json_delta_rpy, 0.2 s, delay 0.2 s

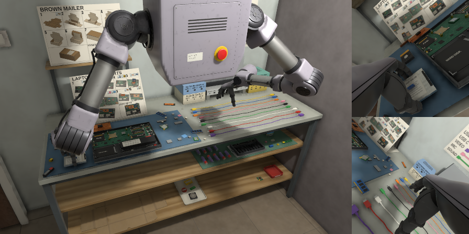R 320 -370 173, 0 0 -100, 97 25 0, 96, tips 15 -12 123, 26 105 124, 5 106 125, -16 106 122, -40 102 103. L 298 471 26, 0 0 -100, -100 1 0, 66, tips 15 -6 124, 24 -87 125, 5 -87 125, -14 -87 121, -35 -82 109. Base. Camera -738 353 814, 80 -31 -52, -36 -93 0

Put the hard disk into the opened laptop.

{"left": {"position": {"x": -0.1, "y": -0.1, "z": 7.4}, "grip": 0.53}}
